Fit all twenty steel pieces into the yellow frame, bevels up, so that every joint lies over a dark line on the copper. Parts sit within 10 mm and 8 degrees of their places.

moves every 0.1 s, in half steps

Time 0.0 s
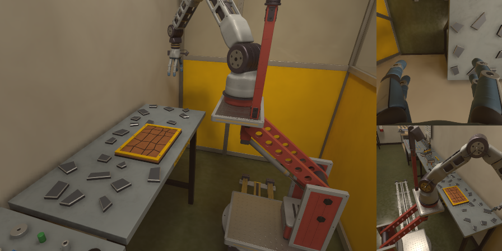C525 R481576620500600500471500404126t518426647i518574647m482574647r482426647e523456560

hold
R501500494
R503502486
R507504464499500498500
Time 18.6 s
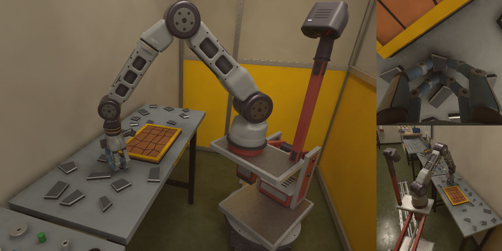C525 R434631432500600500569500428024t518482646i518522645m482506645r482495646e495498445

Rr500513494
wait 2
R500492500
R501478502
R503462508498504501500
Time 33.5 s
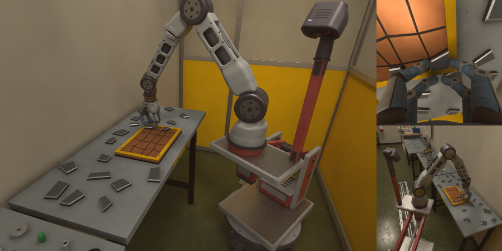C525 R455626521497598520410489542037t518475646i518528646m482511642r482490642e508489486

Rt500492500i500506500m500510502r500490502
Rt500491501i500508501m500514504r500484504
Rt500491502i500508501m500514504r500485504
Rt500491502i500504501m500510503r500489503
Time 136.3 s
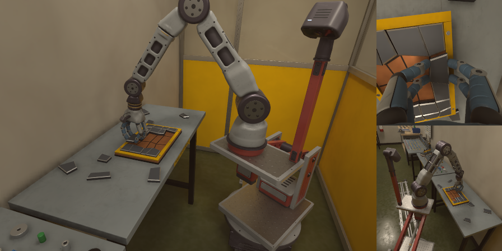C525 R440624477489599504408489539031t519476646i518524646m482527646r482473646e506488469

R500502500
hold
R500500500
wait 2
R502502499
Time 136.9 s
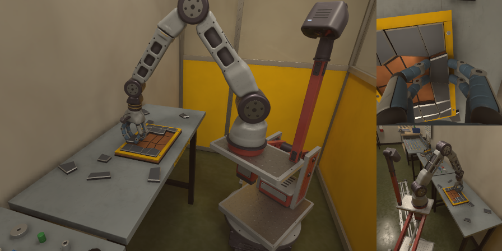C525 R440624477489599504408489539031t519476646i518524646m482527646r482473646e505488469

R502506499499498503500
R502508499
R500508500
R500506500
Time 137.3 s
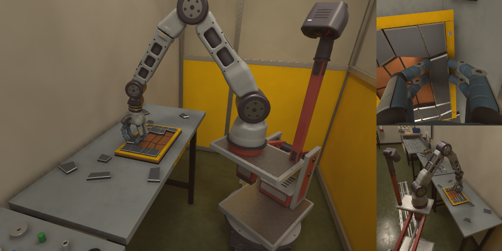C525 R441626477488599503408488538031t519476646i518524646m482527646r482473646e505489469

hold
R500500500
hold
Ri500481493r500519495
hold
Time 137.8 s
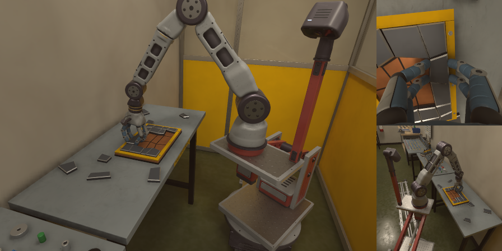C525 R440626477488599503408488538031t519476646i518524646m482527646r482473646e504489469

R500500500t500510497i500485495m500484496r500514496
Rt500503499i500495499m500495499r500505499
Rt500499500i500501500m500501500r500500499
Rr500499500
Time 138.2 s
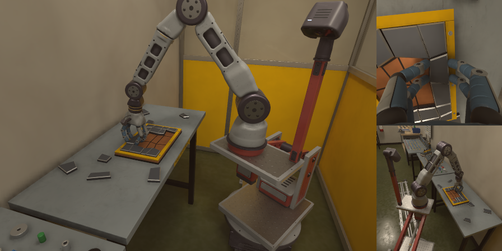C525 R440626477488599503408488538034t519475646i518525646m482529647r482471646e504489469

Ri500501500
Rt500499500m500501500r500499500
Rt500497500i500503500m500503500r500497500
Rt500494500i500506500m500505500r500495500
Ri500506500m500503500r500497500
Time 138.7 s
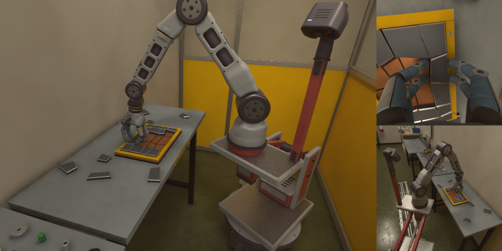C525 R440626477488599503408488538037t519473646i518526646m482530646r482470646e504489469

Rt500496500m500501500
Rr500499501
hold
Rr500498501
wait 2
R500492500
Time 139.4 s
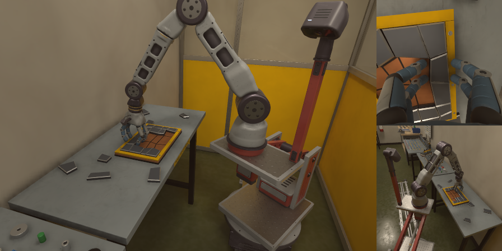C525 R440626477488599503408488538047t519468646i518531646m482532646r482468646e504489469

R499482498t500498500i500502500m500502500r500495500
R494472495500496500500t500494500i500506500m500505500r500493500
R483468485500490500500t500492500i500509500m500509500r500492500
R458472464501474497500m500507500r500495500
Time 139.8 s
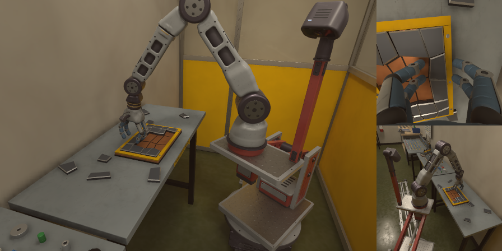C525 R439621476488599503407488535057t519463646i518536646m482536646r482462647e507487468

R434478444499460496500r500498500
R415490427500450493500
R406496421500444493500
R403502416501442494500
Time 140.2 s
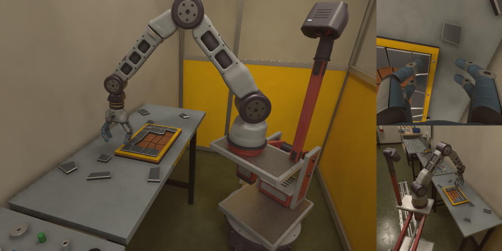C525 R426618465491600500401491508064t519460646i518540646m482540646r482459647e498493462

R403500416501442494500
R403500416501442494500
R403504416501442494500
R407512418502444496500
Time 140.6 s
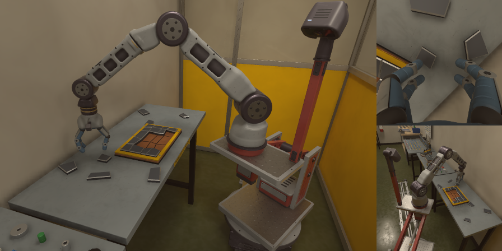C525 R403618445497600498408497462064t519460646i518540646m482540646r482459647e485507454

R413522424502448496500
R428524438503456498500
R445522453502468499500
R465520471500480500500
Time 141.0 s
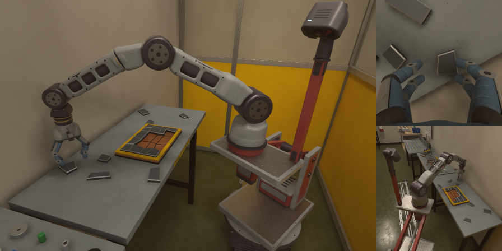C525 R389622433500600500423500437064t519460646i518540646m482540646r482459647e474525446

R483520485500490500500
R494514495
R497512499
R498508501
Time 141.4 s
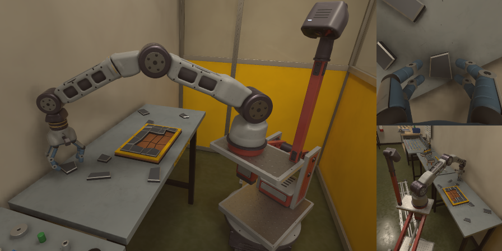C525 R386626430501600500427501432064t519460646i518540646m482540646r482459647e472530445

hold
hold
hold
R499514498498498501500
R496526498
